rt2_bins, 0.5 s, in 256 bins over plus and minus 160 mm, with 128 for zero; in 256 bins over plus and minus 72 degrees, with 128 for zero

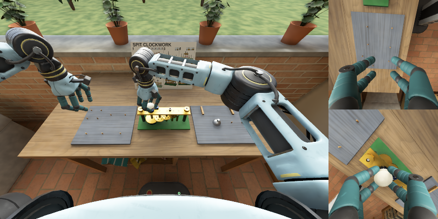R 467 70 146, 0 -1 -100, 71 -70 0, 15, tips 20 -15 130, 19 16 130, -19 17 130, -19 -17 130. L 423 335 211, 0 0 -100, -100 -5 0, 33, tips 19 24 131, 19 -25 131, -19 -24 131, -19 24 131. Base. Head 0 52. Camera 131 2 551, 61 0 -79, 0 -100 0

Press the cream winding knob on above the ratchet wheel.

0 128 128 127 128 128 128 204 129 113 133 128 150 137 126 149 136 128 107 136 127 128 128 128 128 128 179 128 128 128 128 128 128 128 128 128 128 128 128 128 128 128 128 128
